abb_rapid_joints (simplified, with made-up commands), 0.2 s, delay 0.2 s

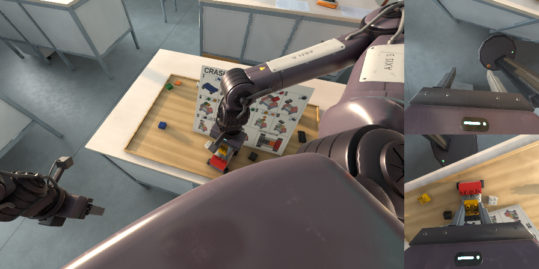R joints 108 66 -128 137 -70 -10 39, 301 -242 133, 0 0 -100, 89 46 0, 31. L joints 117 59 -128 136 -70 -1 -57, 329 224 169, 0 0 -100, -63 -78 0, 74. Torso joints 884. Base. Head -30 59. Camera 113 -35 679, 44 -26 -86, -51 -86 0
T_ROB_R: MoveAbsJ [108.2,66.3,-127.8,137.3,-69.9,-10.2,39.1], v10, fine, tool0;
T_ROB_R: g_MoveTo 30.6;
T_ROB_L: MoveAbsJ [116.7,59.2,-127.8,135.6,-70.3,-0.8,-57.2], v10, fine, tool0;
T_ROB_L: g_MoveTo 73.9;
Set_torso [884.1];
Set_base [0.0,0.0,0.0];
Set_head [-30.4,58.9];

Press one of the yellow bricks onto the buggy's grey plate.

T_ROB_R: MoveAbsJ [103.9,66.7,-126.4,136.6,-69.1,-13.0,38.0], v100, fine, tool0;
T_ROB_R: g_MoveTo 18.6;
T_ROB_L: MoveAbsJ [116.8,59.3,-127.8,135.7,-70.4,-0.8,-57.2], v10, fine, tool0;
Set_torso [883.2];
Set_base [0.1,0.1,0.0];
